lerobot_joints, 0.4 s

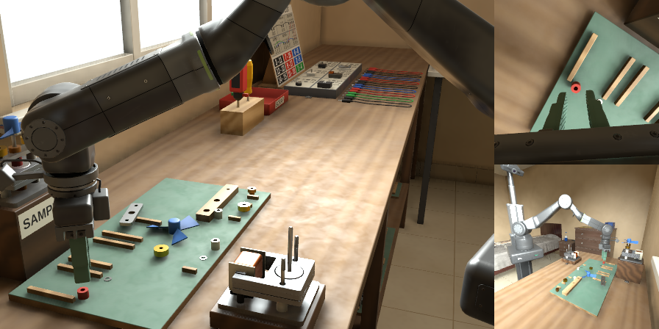R joints -45 68 45 0 66 -9, 593 450 60, 0 0 -100, 82 -58 0, 26. Torso joints 491. Base. Camera -18 809 466, 61 -72 -35, -76 -65 0
{"j1.pos": -45.5, "j2.pos": 68.5, "j3.pos": 45.2, "j4.pos": 0.1, "j5.pos": 66.1, "j6.pos": -9.5, "grip.pos": 23, "t1.pos": 491.3, "forward.pos": 0.0, "left.pos": 0.0, "turn_left.pos": 0.0}

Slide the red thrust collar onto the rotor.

{"j1.pos": -45.5, "j2.pos": 69.6, "j3.pos": 44.9, "j4.pos": 0.1, "j5.pos": 65.4, "j6.pos": -9.5, "grip.pos": 23, "t1.pos": 491.2, "forward.pos": 0.1, "left.pos": 0.2, "turn_left.pos": 0.0}
